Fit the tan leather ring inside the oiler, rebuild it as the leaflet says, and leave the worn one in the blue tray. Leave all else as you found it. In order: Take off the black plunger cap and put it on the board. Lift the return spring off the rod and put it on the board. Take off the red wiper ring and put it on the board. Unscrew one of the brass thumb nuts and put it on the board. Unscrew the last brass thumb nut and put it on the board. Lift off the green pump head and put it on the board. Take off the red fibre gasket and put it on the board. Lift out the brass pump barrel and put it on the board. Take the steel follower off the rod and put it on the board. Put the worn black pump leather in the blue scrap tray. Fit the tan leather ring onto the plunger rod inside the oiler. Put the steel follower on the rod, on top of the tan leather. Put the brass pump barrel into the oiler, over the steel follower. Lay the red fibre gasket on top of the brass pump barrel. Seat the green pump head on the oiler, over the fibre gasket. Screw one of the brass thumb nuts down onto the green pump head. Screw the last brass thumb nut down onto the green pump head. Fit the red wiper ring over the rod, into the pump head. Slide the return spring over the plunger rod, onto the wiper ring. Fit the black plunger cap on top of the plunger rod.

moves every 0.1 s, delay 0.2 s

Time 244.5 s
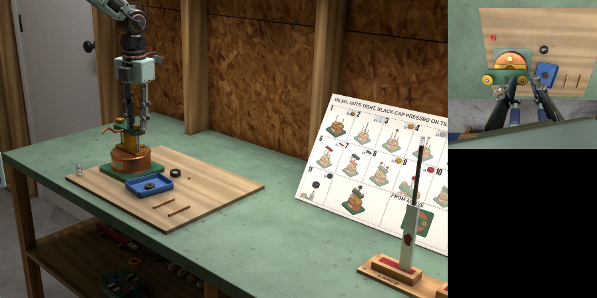C521 R442618616500600500588500453034e386499570

R500488500501449500500
R500494500500445501500
R500498501500444501500
R500500500501443500500
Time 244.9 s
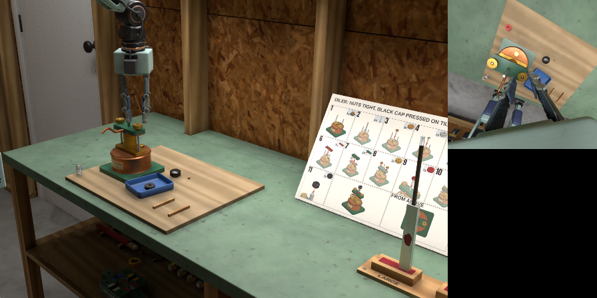C521 R442612615500600500600500505034e388495565

R500500500501442500500
R499500500501442501500
R500500501501442501500
R501500500501444500500
